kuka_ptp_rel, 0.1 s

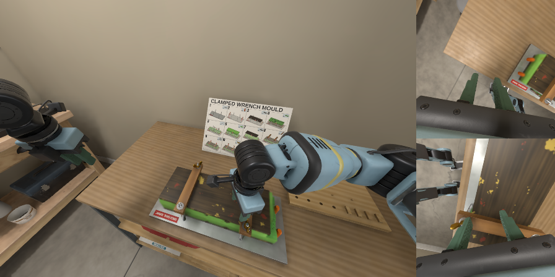R joints 97 32 -85 125 82 -95 -9, 344 -95 150, -1 0 -100, 98 20 -1, 54. L joints 98 73 -64 121 87 -97 46, 425 367 269, 21 0 -98, 1 -100 0, 30. Torso joints 472. Base. Head 0 40. Camera 154 0 582, 77 0 -64, 0 -100 0

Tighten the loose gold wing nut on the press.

R: PTP_REL {A1 -0.04, A2 1.40, A3 -0.01, A4 1.34, A5 0.16, A6 0.03, A7 -2.66}
R: GRIP(53.7)
L: PTP_REL {A1 -0.03, A2 0.08, A3 0.00, A4 -0.01, A5 0.01, A6 0.06, A7 -0.08}
